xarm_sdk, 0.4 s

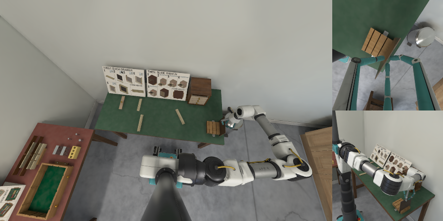R 405 -479 153, 0 0 -100, -1 -100 0, 18, tips 0 -17 199, 13 7 199, -13 7 199. Base. Camera 34 -6 1179, 40 5 -92, 12 -99 -1
arm.set_servo_cartesian([404.6, -479.0, 153.2, 179.8, 0.1, -0.6])
arm.set_gripper_position(90)
arm.move_thumb(0.0, -16.8, 199.0)
arm.move_index(13.3, 7.4, 198.7)
arm.move_middle(-13.0, 7.3, 198.8)
base.move(0.0, 0.0, 0.0)

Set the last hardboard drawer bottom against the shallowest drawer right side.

arm.set_servo_cartesian([404.7, -479.6, 144.4, 179.7, 0.0, -0.7])
arm.set_gripper_position(105)
arm.move_thumb(0.0, -17.6, 199.6)
arm.move_index(14.7, 8.4, 199.2)
arm.move_middle(-14.8, 8.4, 199.4)
base.move(0.0, -0.1, 0.0)
